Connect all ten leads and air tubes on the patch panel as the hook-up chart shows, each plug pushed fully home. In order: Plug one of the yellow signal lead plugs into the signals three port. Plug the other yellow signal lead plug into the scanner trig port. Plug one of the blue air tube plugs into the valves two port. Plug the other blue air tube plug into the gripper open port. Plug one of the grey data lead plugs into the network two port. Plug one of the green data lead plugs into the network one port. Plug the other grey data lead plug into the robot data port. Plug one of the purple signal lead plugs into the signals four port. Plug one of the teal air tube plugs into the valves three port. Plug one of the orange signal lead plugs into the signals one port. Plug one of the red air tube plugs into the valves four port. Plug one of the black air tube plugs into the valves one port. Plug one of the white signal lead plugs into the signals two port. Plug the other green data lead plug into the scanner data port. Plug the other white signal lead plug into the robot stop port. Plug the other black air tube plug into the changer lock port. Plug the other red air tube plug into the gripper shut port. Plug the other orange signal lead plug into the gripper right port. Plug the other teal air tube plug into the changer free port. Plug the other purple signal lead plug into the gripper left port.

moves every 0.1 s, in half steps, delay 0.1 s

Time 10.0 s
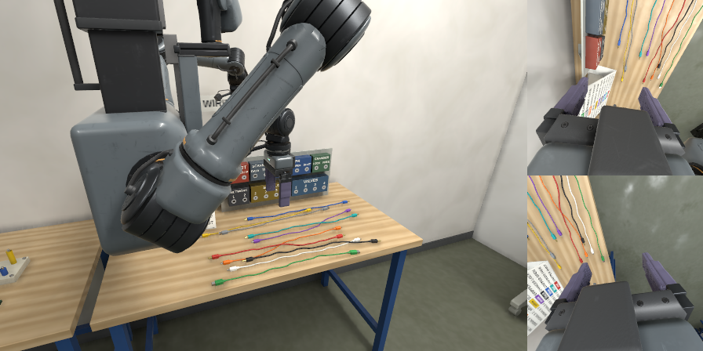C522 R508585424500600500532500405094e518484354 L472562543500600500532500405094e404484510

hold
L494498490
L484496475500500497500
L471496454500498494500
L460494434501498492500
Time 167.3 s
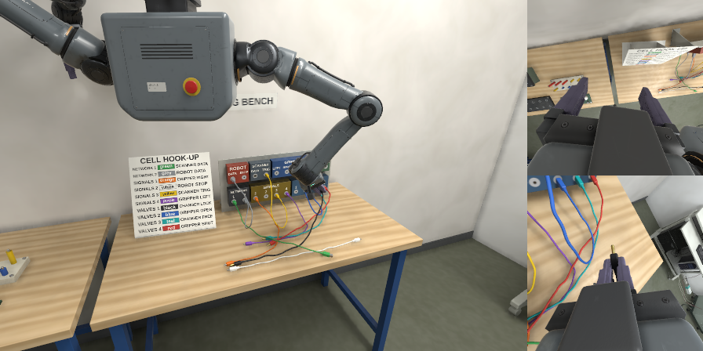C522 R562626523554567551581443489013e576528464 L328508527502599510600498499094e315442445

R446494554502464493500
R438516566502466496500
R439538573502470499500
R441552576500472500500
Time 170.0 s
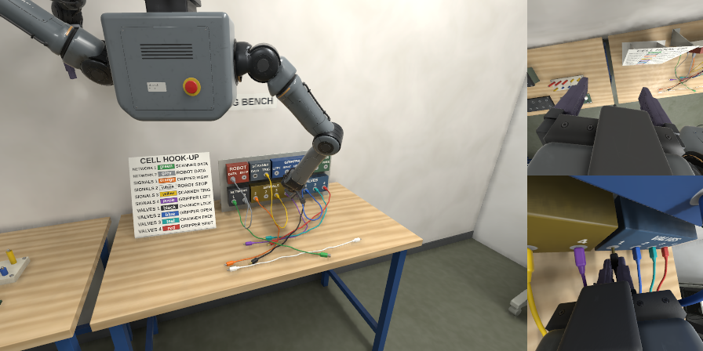C522 R545657578529564571575438525013e555557483 L329508527502599510600498499094e316442445

hold
R494498518
R489498528
R489498530
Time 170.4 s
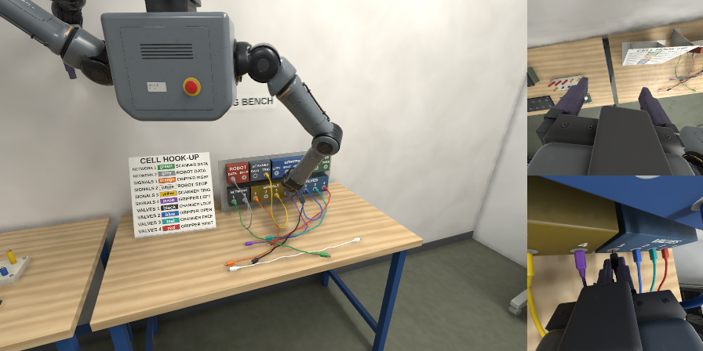C522 R545657579529564571575438525013e555558484 L329508527502599510600498499094e316442445

R489498533
R489498530500500500500
R489496525497502500500
hold
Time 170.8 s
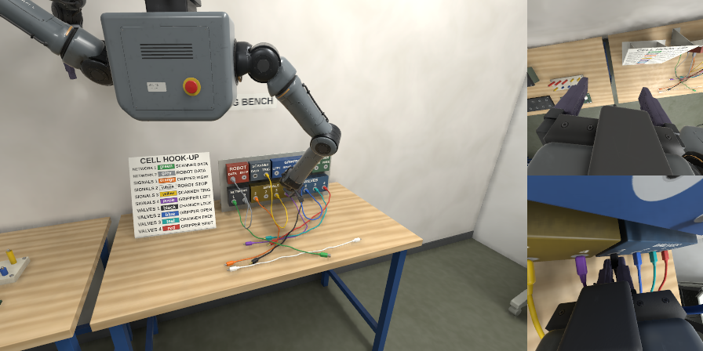C522 R544657580531565569574438525013e553559485 L329508527502599510600498499094e315442445

R491498523
R496500514505496503500
R500500503507494505500
R500500500505494503500
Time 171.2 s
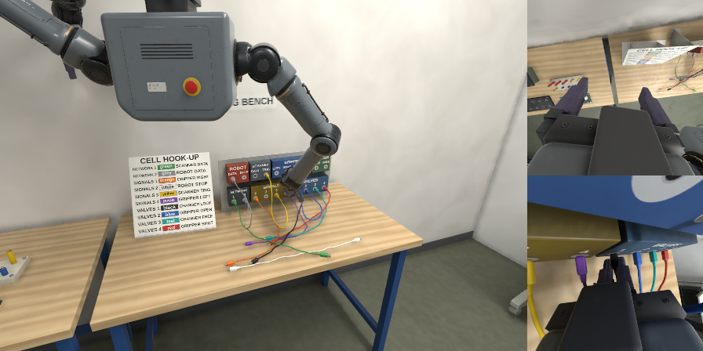C522 R544657580530565570574438525013e554558485 L329508527502599510600498500094e315442445

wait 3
R498498501
hold
R498498504
R496498508
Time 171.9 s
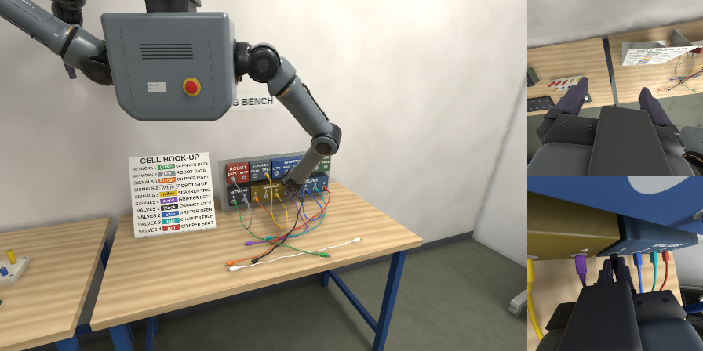C522 R545657580529564571574438525013e554558485 L328508527502599510600498500094e316442445

R493498516
R491498523501500502500
R491496523498502501500
R491496523497502500500e499500517
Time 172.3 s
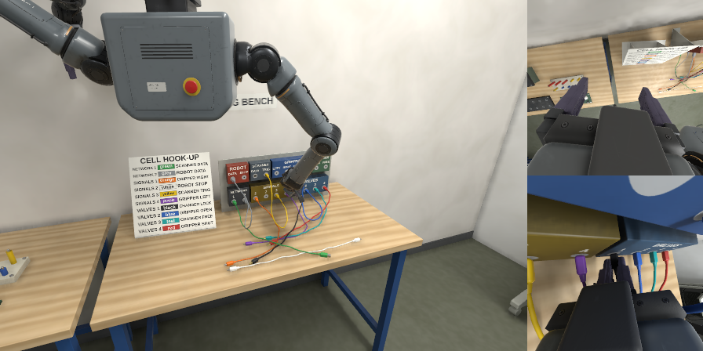C522 R544657580530564570574438525013e553558485 L329508527502599510600498499094e316442445

hold
hold
hold
R498498510505496503500
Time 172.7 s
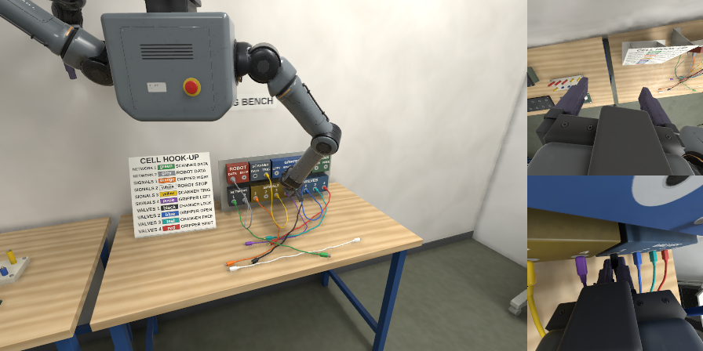C522 R544657580532566569574438525013e554558486 L329508527502599510600498499094e316442445

R502498499507494505500
R502498496
R500498497503498500500
hold
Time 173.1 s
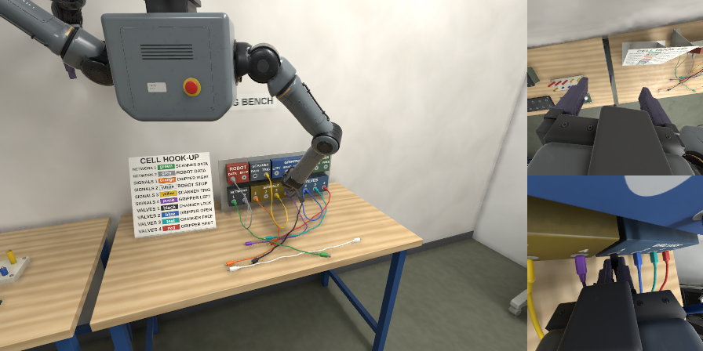C522 R545657580529565571575439526013e555558485 L328508527502599510600498500094e316442445

hold
R495498510
R493498522
R493498522500500500500
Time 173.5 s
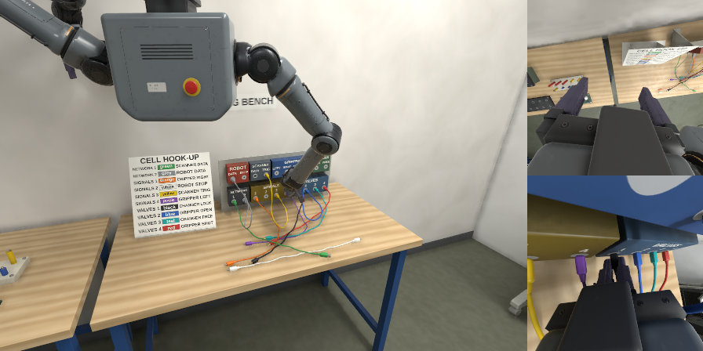C522 R545657580529564571575438525013e554558485 L329508527502599510600498499094e316442445

R493496519497502500500
R496498511501500502500
R500498503505496503511
R500498503505496503500
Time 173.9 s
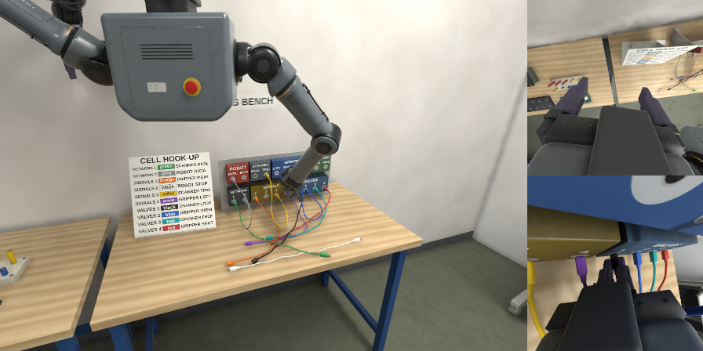C522 R544657580531565569574438525013e554558486 L329508527502599510600498499094e316442445

R500498503
R498498504503498500500
R500498497
R496488483
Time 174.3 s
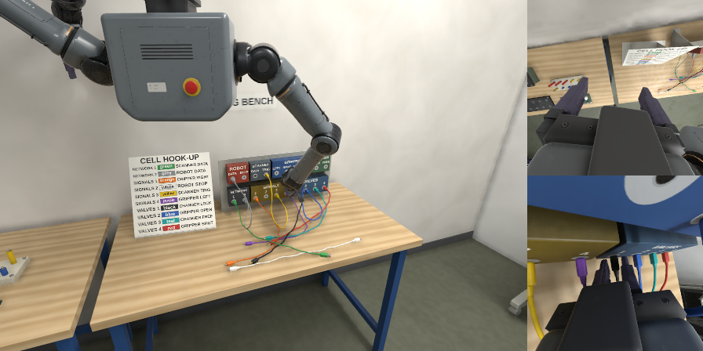C522 R544657581529564572575438525024e554558485 L328508527502599510600498500094e316442445

R490472467
R480454449
R474442435
R470436428
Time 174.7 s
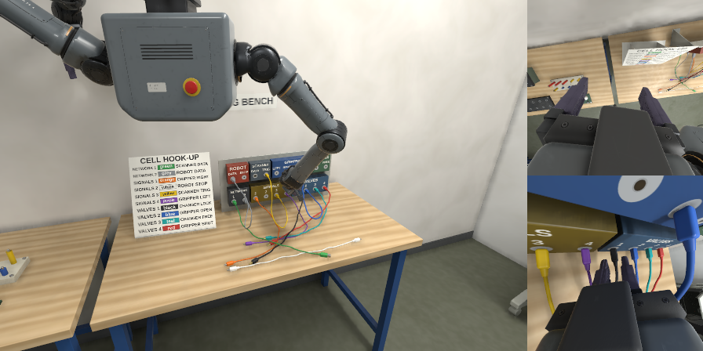C522 R542650574529564572575438525024e559554481 L328508527502599510600498499094e316442445

R473434425
R491432431500508500500e530460477
R515430437500518500500e527460482
R545434448500526500500e528456484
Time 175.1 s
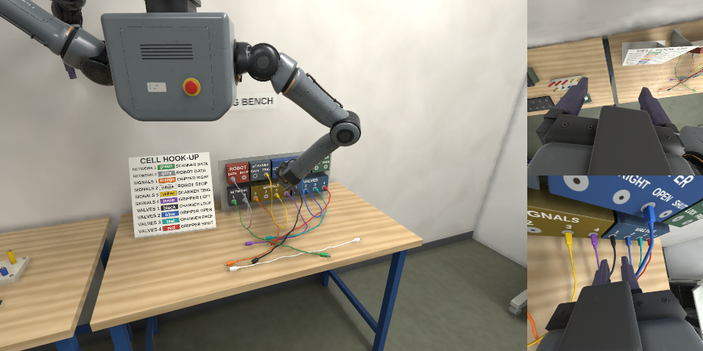C522 R537636557530564571575439523024e567545474 L328508527502599510600498499094e316442445

R570444453500530500500e531450487
R580456455500532503500
R575474455500534506500
R558494454499534511500
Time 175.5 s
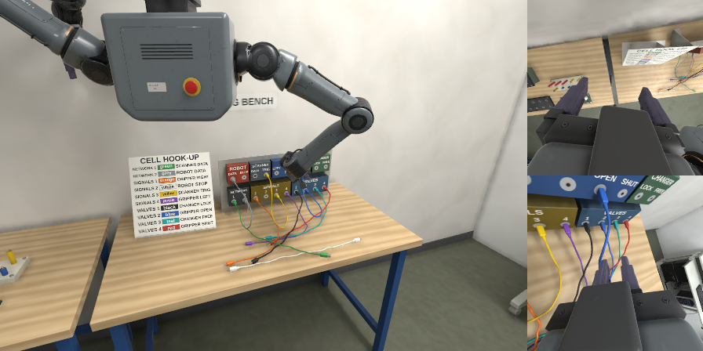C522 R550623547543565562580440507024e574533471 L329508527502599510600498499094e316442445

R541510452500534516500
R534522453501532517500
R529528454501530520500
R529528457503528521500
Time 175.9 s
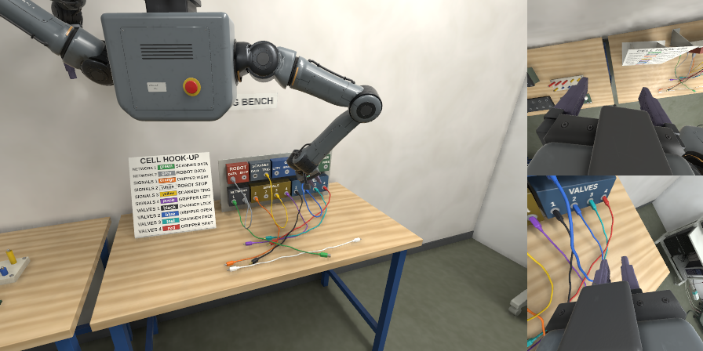C522 R561624536551570550585449486024e578525469 L328508527502599510600498499094e316442445

R529528460504528523500
R530530461505528525500
R534528463507528523500
R537526463507528523500
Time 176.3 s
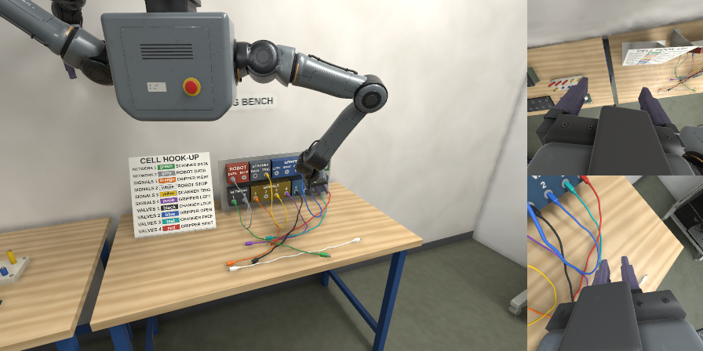C522 R568631527548577542587465466024e580517469 L328508527502599510600498499094e316442445

R538526465508528522500
R540528464510530521500
R538530465511530519500
R540530464510530518500
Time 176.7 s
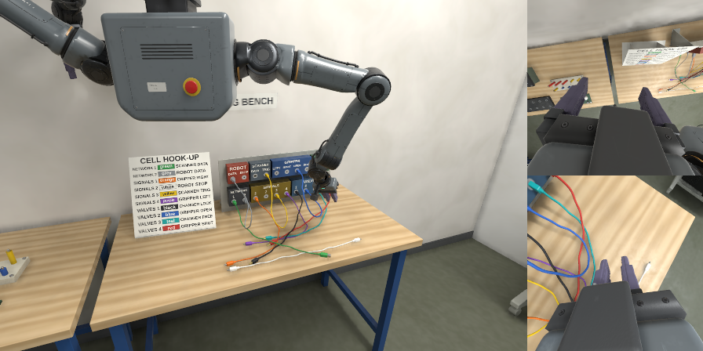C522 R576637519543582537582482445024e582512469 L328508527502599510600498499094e316442445

R540532461511530517500
R540536458510532512500
R541538455508534509500
R543538455505534506500
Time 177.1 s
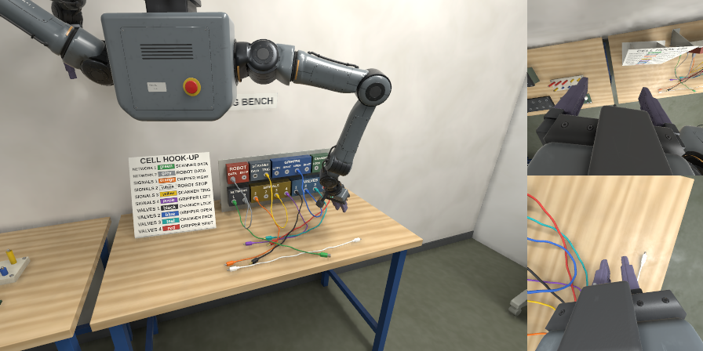C522 R585645511542584534568496426024e581514467 L329508527502599510600498499094e316442445

R545540454503536503500
R542544457500536500500
R537546460500532500500
R526542472500526500500
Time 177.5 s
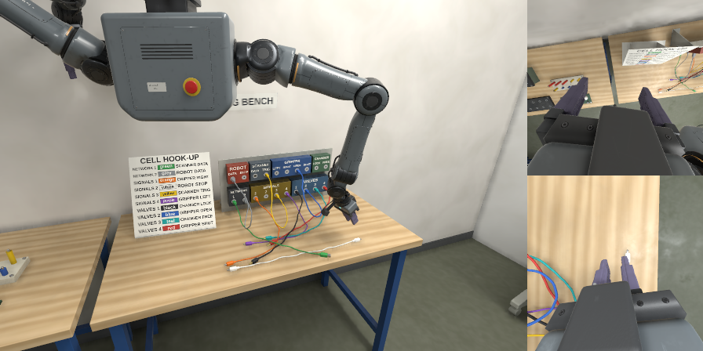C522 R595654501547585524545500411024e579521464 L328508527502599510600498499094e316442445

R514536486500518500500
R506524495
R503510497499504498500
hold
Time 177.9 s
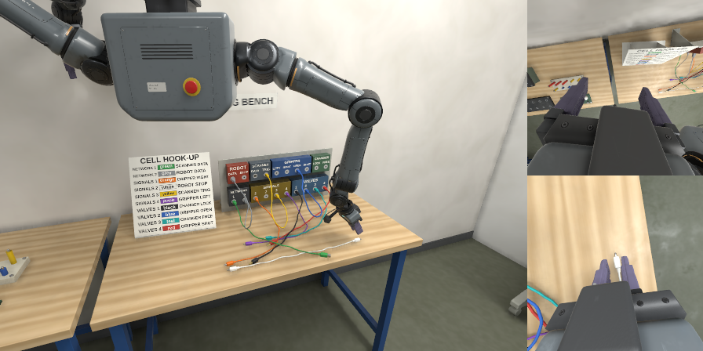C522 R599662497550585518532500405024e576528462 L328508527502599510600498499094e316442445

hold
hold
hold
R498528501500498503500e490524503
